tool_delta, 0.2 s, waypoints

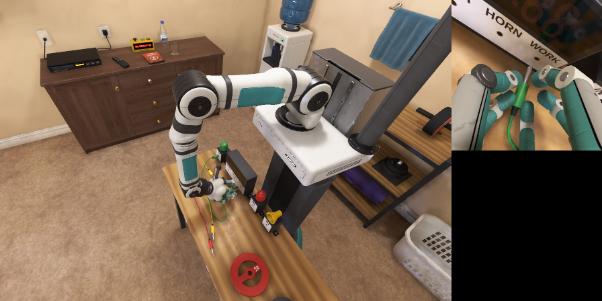R 78 877 551, 68 64 36, 27 24 -93, 27, tips 0 -22 147, 20 -6 146, 12 17 146, -13 18 147, -21 -7 147. Base. Camera 931, 5 73 68, 100 -6 0

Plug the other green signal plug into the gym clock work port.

R506498502500505501498t500500500i501500500m500500500r499495498l503505498 B500500500
